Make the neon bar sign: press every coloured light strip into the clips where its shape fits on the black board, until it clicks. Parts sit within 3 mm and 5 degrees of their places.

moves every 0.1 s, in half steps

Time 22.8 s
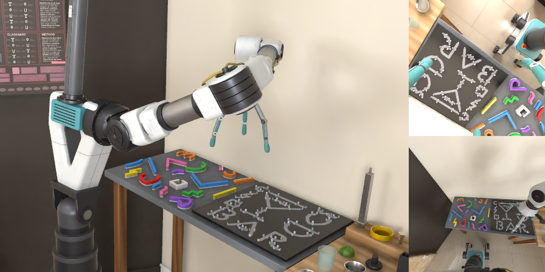C519 R536632628500600500423500564175t500404700i583548700m417548700e521569541

R497498500t500502500i498499500m502499500
Rt500508500i492496501m508495501
Rt500526505i476486506m524486506
Rt500533506i471483506m529483506
Rt500533504i471483504m529483504
Rt500533501i473484501m528484501
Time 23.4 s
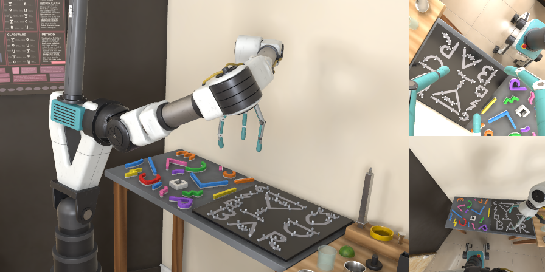C519 R536632628500600500423500564108t500440705i552530706m448530706e521569541

Rt500526499i478487499m522488499
Rt500520497i483490497m517490497
Rt500513495i488494496m511494496
Rt500510495i491495495m509495495
Ri494496496m506496496
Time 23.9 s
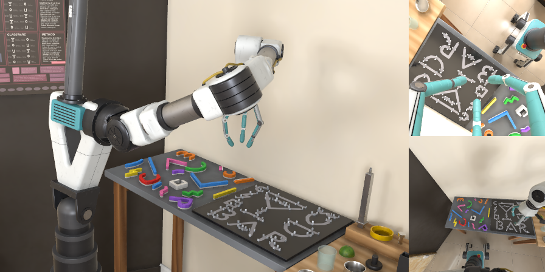C519 R536632628500600500423500564043t500473700i525514701m475514701e521569541

hold
Ri499499500m501499500
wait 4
R494496502
R493494500
hold
